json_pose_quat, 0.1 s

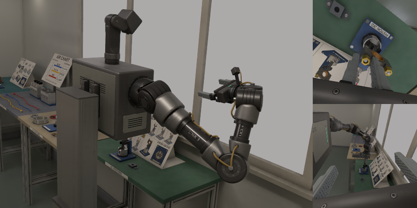R 323 -315 618, 10 99 -7, 94 -7 33, 110. L 450 414 175, 0 0 -100, -32 95 0, 23. Base. Camera -778 -1217 920, 64 72 -26, 75 -65 6
{"right": {"position": [0.323, -0.315, 0.618], "rotation": [0.365, -0.452, -0.575, -0.576], "gripper": 0.110}, "left": {"position": [0.450, 0.414, 0.175], "rotation": [0.001, 0.161, -0.987, -0.002], "gripper": 0.023}, "base": [0.000, 0.000, 0.000]}

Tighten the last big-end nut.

{"left": {"rotation": [0.001, 0.159, -0.987, -0.002], "gripper": 0.000}}
